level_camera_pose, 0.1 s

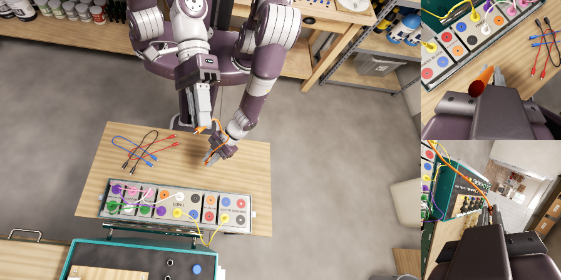R 22 378 216, 16 44 -88, 53 -80 -30, 11. L 71 746 256, -46 80 -39, -59 5 80, 15. Base. Camera 873, 10 90 42, 99 -11 0
R505594304516544412553420470011 L518687314454580461441505580015 B500500500

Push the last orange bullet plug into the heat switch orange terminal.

R506594304516544412553420470000 L518687314454580461441505580000
